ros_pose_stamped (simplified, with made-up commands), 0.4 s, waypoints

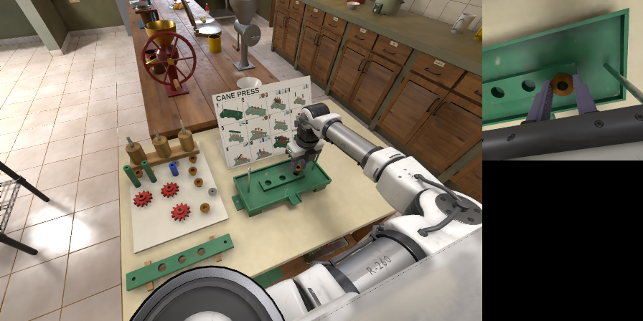R 611 -400 100, 1 0 -100, 0 -100 0, 30. Base. Head -22 49. Camera 243 -29 680, 61 -25 -75, -37 -93 0
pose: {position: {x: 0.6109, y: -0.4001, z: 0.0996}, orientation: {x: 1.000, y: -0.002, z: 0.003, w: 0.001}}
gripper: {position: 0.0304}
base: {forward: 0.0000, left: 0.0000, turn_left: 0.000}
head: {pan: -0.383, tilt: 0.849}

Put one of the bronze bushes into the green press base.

pose: {position: {x: 0.6094, y: -0.3979, z: 0.0957}, orientation: {x: 1.000, y: -0.001, z: 0.003, w: 0.002}}
gripper: {position: 0.0000}
head: {pan: -0.367, tilt: 0.848}
